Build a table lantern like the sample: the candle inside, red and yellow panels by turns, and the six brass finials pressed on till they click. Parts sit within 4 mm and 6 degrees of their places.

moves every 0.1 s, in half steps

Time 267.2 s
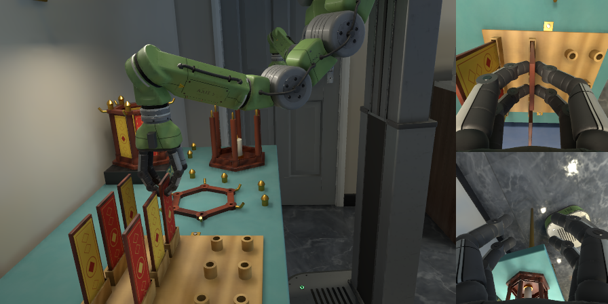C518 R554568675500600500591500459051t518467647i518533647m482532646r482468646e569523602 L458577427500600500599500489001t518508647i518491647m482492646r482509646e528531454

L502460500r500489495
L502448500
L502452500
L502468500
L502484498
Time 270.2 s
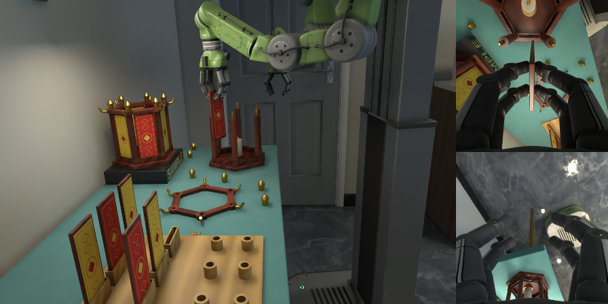C518 R554568676500600500591500459051t518467647i518533647m482532646r482468646e569523602 L485548552502600502578500438001t518508647i518491647m482492646r482509646e539513504

L554486619504530498500
L562490615504534498500
L574498608506540498500
L583506601506548496500
L585518589504558496500
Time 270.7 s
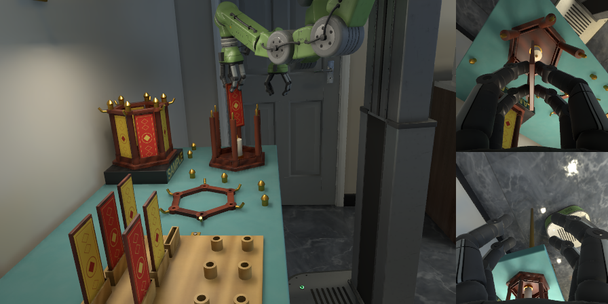C518 R554568676500600500591500459051t518467647i518533647m482532646r482468646e569523602 L502547582505600504554500416001t518508647i518491647m482492646r482509646e542511521

L582526576504566496500
L569536560504570498500
L552542547502572500500
L536546534502572504500
L527546527502572504500
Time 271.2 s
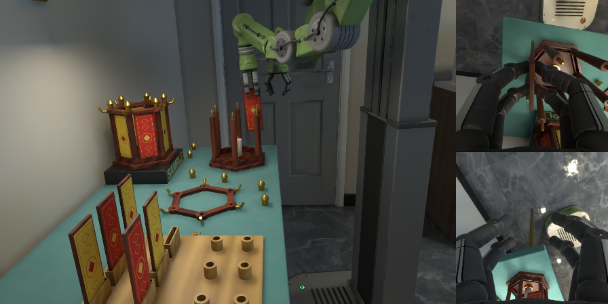C518 R554568676500600500591500459051t518467647i518533647m482532646r482468646e569523602 L518557597507600500495500400001t518508647i518491647m482492646r482509646e548512530

L515546519504572506500
L508544508504568506500
L494538492506558506500
L485530479504544506500
L485516481504524504500
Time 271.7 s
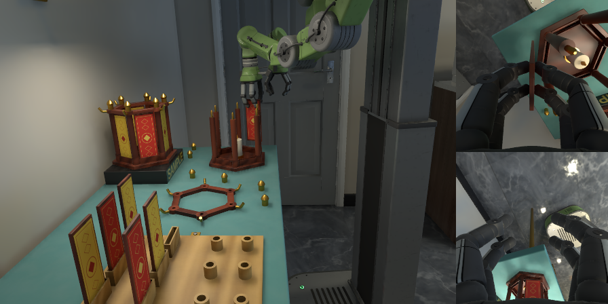C518 R554568676500600500591500459051t518467647i518533647m482532646r482468646e569523602 L518567599502600500443501418001t518508647i518491647m482492646r482509646e550515529

L493506488
hold
L502496496500500500500
L502496498
Lt500491496r500488494
